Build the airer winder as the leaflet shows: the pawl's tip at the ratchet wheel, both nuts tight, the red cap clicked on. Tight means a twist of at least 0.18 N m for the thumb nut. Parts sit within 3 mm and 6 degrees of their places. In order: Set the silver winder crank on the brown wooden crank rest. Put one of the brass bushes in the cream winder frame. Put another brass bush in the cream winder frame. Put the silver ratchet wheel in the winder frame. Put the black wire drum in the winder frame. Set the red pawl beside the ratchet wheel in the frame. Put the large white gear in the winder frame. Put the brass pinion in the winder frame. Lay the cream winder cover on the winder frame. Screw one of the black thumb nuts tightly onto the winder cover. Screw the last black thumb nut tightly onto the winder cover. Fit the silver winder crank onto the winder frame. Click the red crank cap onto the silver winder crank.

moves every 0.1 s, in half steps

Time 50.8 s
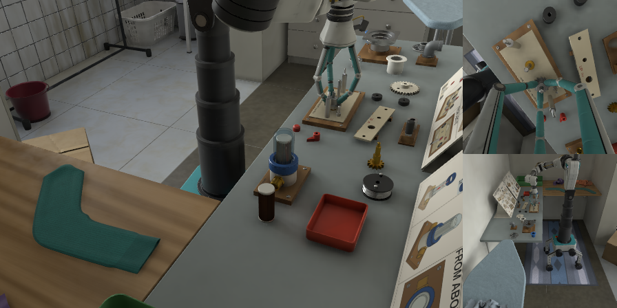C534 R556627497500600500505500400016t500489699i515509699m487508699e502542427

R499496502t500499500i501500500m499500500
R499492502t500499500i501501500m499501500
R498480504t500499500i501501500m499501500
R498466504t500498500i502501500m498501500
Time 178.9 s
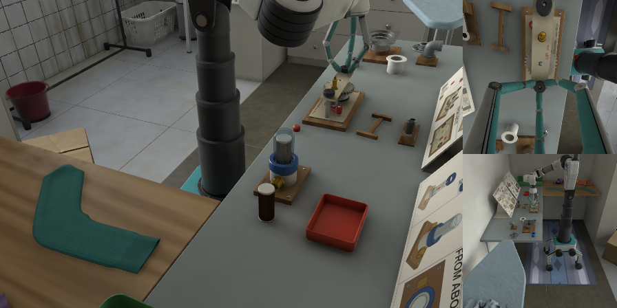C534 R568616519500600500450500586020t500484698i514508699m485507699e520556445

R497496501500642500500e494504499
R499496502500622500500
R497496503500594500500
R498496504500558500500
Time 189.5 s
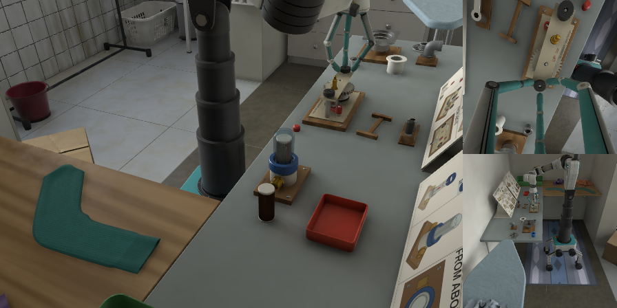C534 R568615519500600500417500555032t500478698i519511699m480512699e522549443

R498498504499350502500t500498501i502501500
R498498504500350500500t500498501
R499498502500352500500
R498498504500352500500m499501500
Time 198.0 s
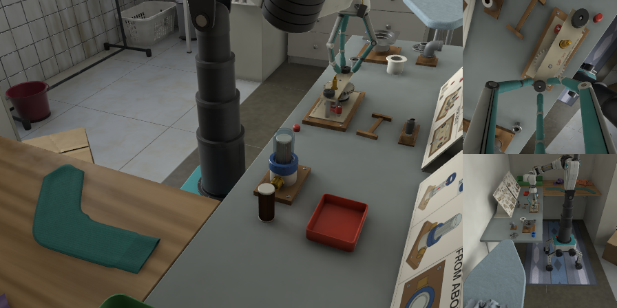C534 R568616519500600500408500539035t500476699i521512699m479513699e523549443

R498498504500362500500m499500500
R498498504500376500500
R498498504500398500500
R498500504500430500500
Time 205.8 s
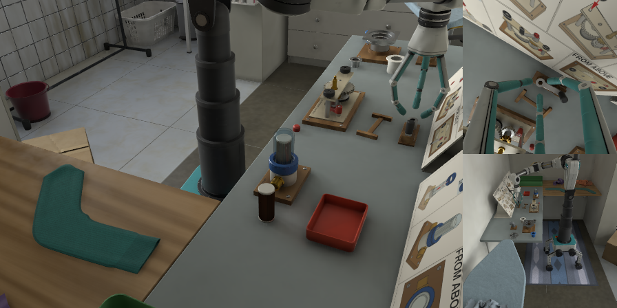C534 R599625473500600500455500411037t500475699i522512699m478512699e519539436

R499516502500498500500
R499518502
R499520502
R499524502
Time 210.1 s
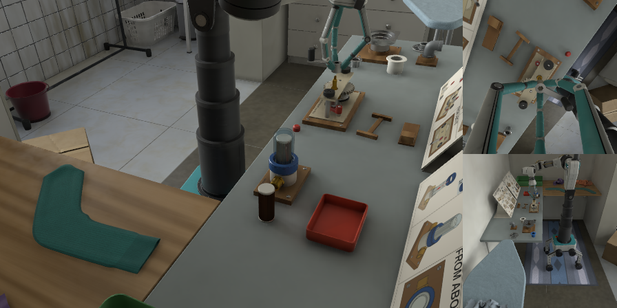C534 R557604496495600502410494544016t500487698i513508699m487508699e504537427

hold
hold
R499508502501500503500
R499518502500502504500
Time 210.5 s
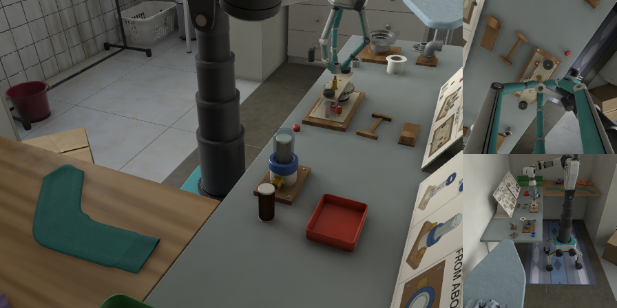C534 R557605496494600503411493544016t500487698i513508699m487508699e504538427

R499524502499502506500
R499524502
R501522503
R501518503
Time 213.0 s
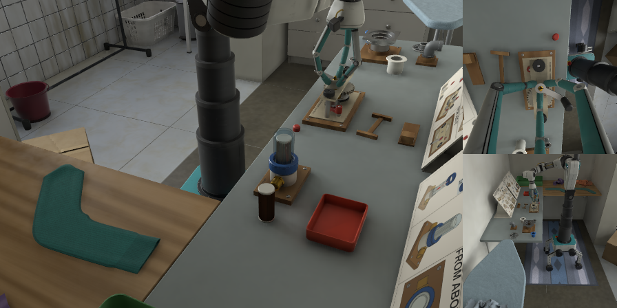C534 R556615495495600507449492586016t500487698i513508699m487508699e499544427

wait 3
Rt500509498i484491494m516492494
R499498502t500503499i495497498m506497498
R499496502t500499500i501500500m499500500
Rt500499500i501501500m499501500
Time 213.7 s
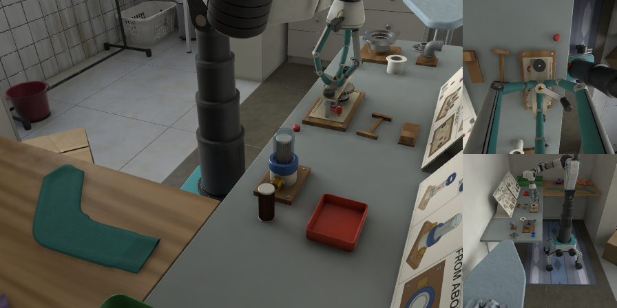C534 R556615495495600506447492584019t500486698i514509699m485508699e499544427

Rt500498500i501501500m499501500
R498496504t500498500i502501500m499501500
Rt500494500i505503500m495502500
Rt500494501i505502500m495502500
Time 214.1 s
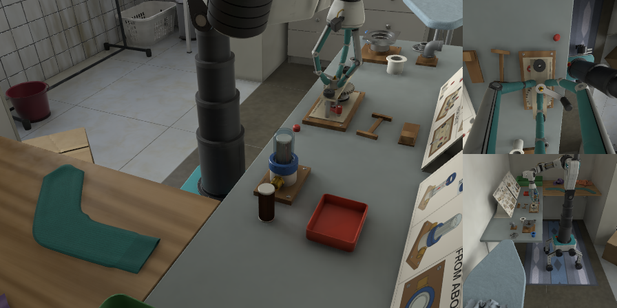C534 R556614495495600506447492584025t500482698i516511699m483510699e499544427

Rt500495501m497502500
Rt500497501i502500500m499501500
hold
R499496502
R499494502
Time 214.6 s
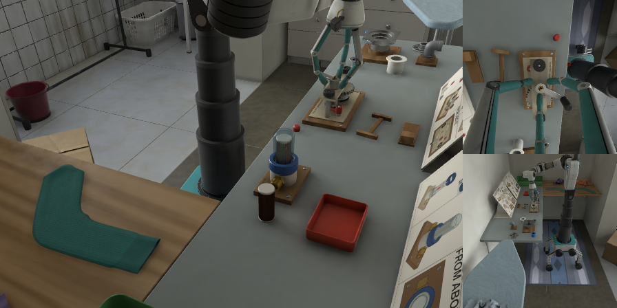C534 R556614496495600507447492584034t500477700i520512699m479512699e499544427

hold
R498486504
R498476504
R497460501500498500500
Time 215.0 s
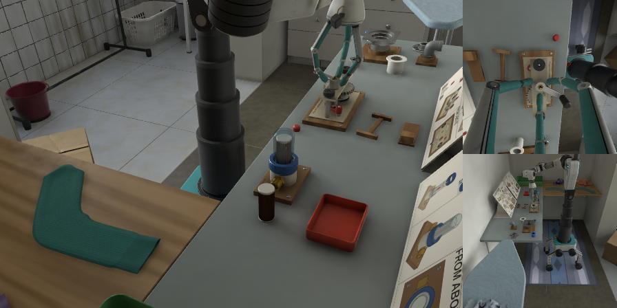C534 R556612496495600507447492584034t500477700i520512699m479512699e499543427

R493450497498496499500
R482450490498494499500
R470464483498488499500
R454486471497482497500
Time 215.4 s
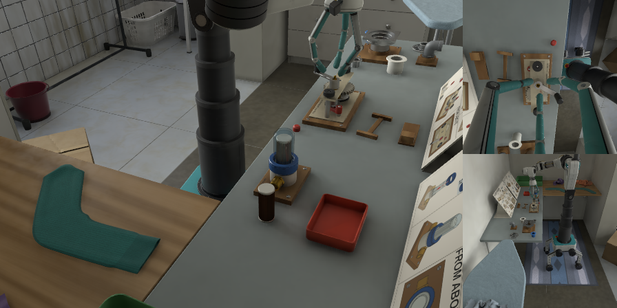C534 R554605493495600506443493582034t500477700i520512699m479512699e498540425

R439512460495476496500
R425530448496470494500
R411542439494466493500e378472465
R411550439493466495500
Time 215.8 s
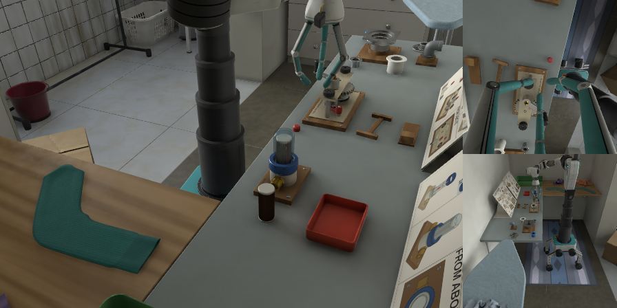C534 R542610484498600502430497572034t500477700i520512699m479512699e484537420

R419558445493468495500
R439564460495476496500
R458568475496484498500
R477562488498492499500
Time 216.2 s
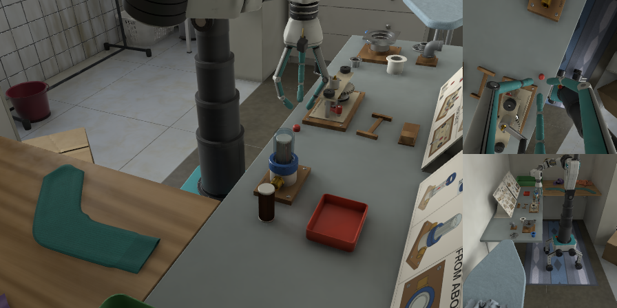C534 R532621478500600500422500562034t500477700i520512699m479512699e469535418

R491550496
R496534500
R499518502
hold
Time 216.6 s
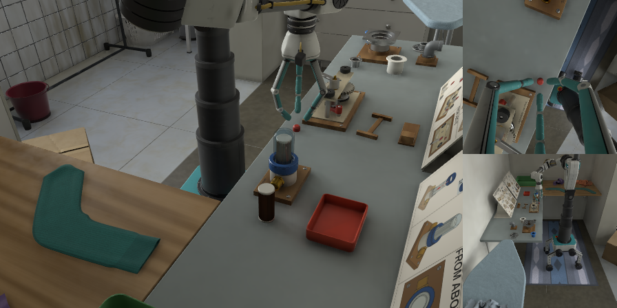C534 R531627477500600500421500561034t500477700i520512699m479512699e468537418

hold
hold
R498504504t500502500i498499500m502499500
R498510504t500505499i494497499m505497499
R498514504t500501500i498499500m501499500
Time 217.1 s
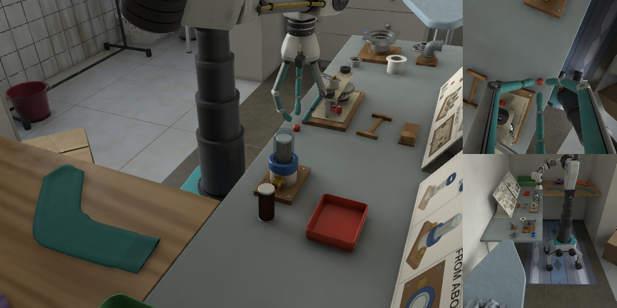C534 R531628477500600500421500561027t500480699i517510699m482510699e468537418

R500516504m500500501
R500516504m499501501
R498518504
R499520502i501500500
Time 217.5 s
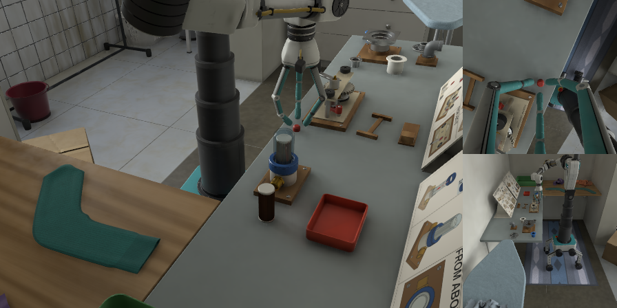C534 R531631477500600500421500561030t500478700i518511699m481511700e468539419

R497522501
R499522502
R498520504
hold
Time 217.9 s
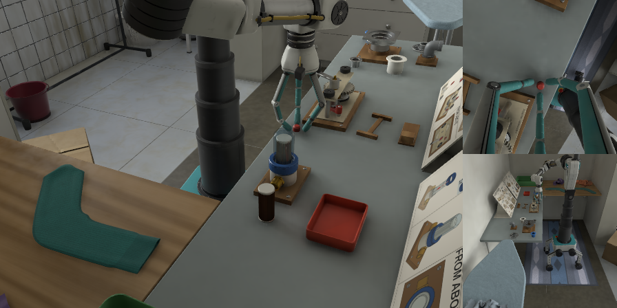C534 R531635477500600500421500561030t500478700i519511699m481511700e469540419

R499506502
hold
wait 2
Rt500503500i498499500m503498500
Rt500505500i496498500m505497500
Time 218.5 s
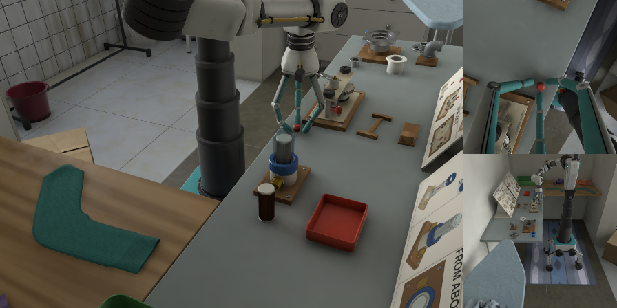C534 R531635477500600500421500561029t500479700i518510699m482510700e469541419

R498498504t500505500m505497500
Rt500505500i496498500m505497500
Rt500505500i496498500m504498500
Ri496498500
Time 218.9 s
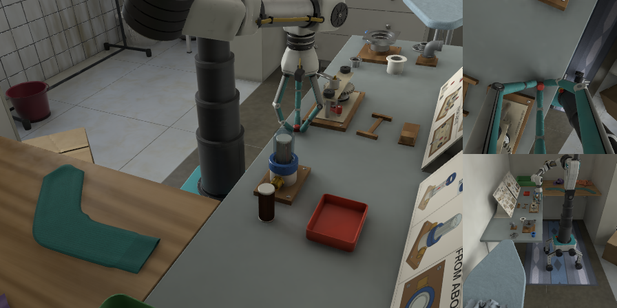C534 R531635477500600500421500561016t500486700i514508700m488507700e469541419

Rt500505498i493496498m508496497
Rt500512495i484490493m517490492
R499496502t500516493i479487490m523487489
R499490502t500514495i480488491m520489491
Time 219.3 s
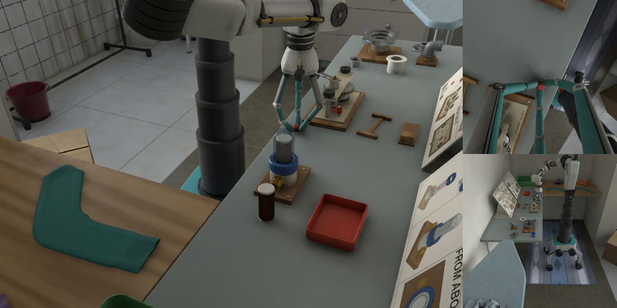C534 R531635477500600500421500561012t500489698i513507699m490505699e469541419

R499480502t500516494i476487489m524488490
R499466502t500517493i473485487m526487488
R498452504
R498434504
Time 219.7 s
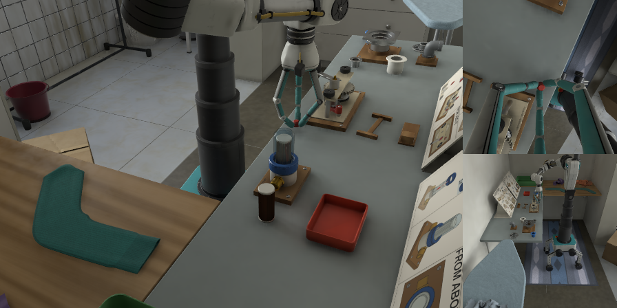C534 R531631477500600500421500561011t500490697i512507699m490505699e468539419

R500422504t500516494i472485486m527487487
R509418510e504466491
R519420517e518472493
R537430531e544490499
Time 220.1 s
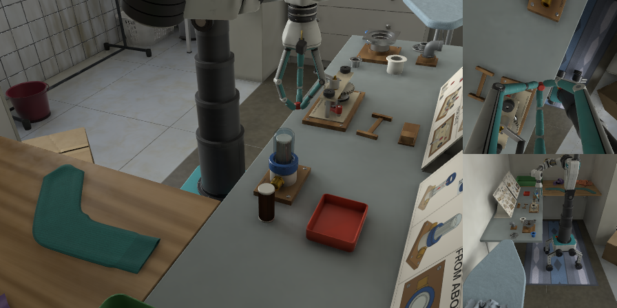C534 R532619478500600500421501561011t500490697i512507699m490505699e469535418

R551440544e569506508
R566448555m528488487e589514515
R575452563
R578456562500500500500
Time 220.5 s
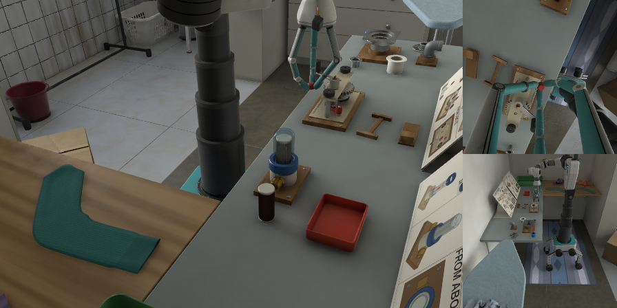C534 R542610485500600500421500561011t500490697i512507699m490505699e483536420

R571462562
R560470552m528489487
R551480544
R537492531
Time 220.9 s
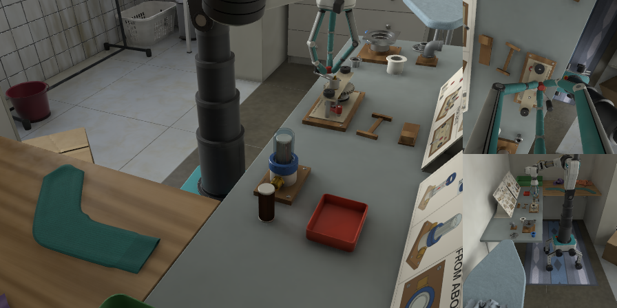C534 R553605494500600500421500561011t500490697i513507699m490506699e499538425

R524502521
hold
hold
R500500504
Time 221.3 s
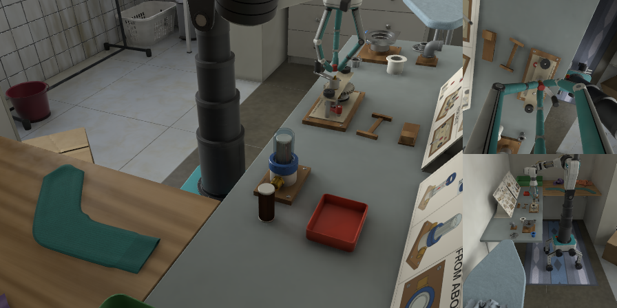C534 R556605496500600500421500561011t500490697i513507699m490506699e502539427

Rt500515495i471486486m528489487
hold
hold
R501506503
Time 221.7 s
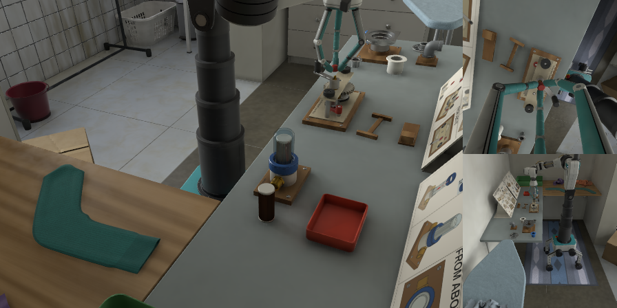C534 R556606496500600500421500561011t500490698i513507699m490506699e502539427

R503514503
R503518503
R503518503
R501514503
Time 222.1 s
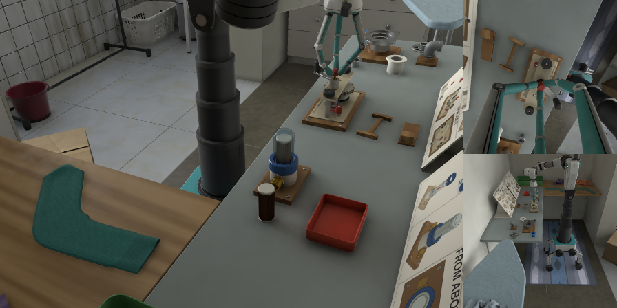C534 R557609496500600500421500561011t500490698i513507699m490506699e502541427

R499512502
Rt500514495i470487485m529490487
hold
R498500504
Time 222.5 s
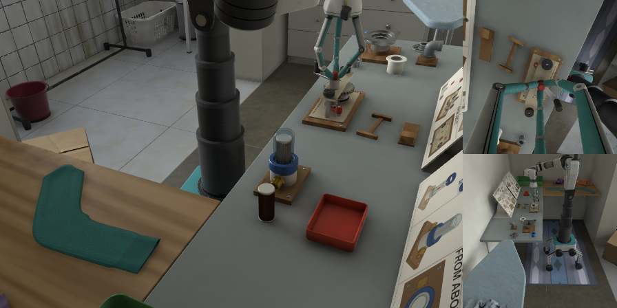C534 R557610496500600500421500561011t500490698i513508699m490506699e502541427

hold
hold
hold
R499502502
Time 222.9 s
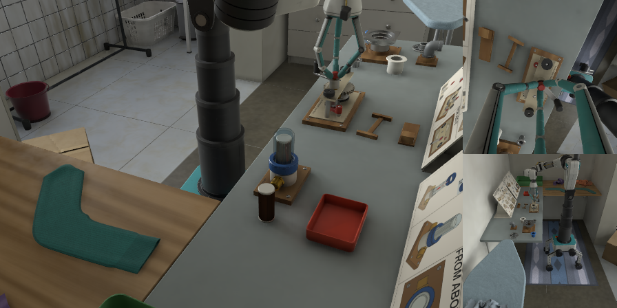C534 R557610496500600500421500561011t500490698i513508699m490506699e502541427

R502506501
R502508501
R499508502
R499508502
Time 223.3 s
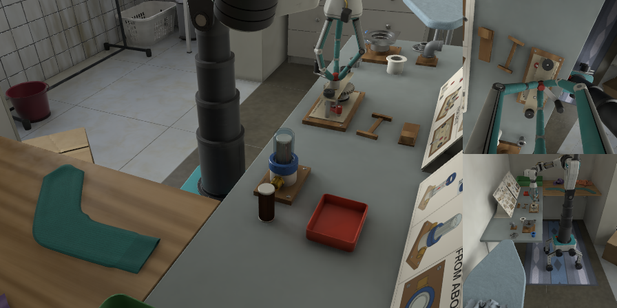C534 R557611496500600500421500561011t500490698i513508698m490506699e502542427

R498510504
R499514502
R499516502
hold
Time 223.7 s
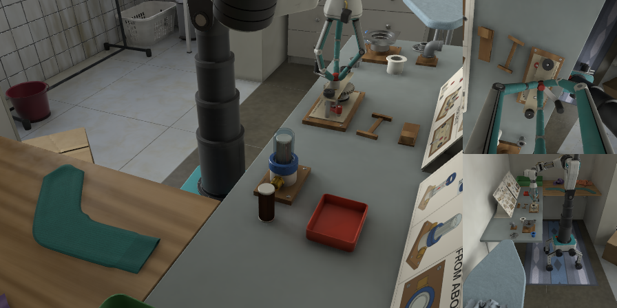C534 R557611496500600500421500561011t500490698i513507698m491506698e502542427

Rt500517493i474485489m525485488
hold
hold
R497508501
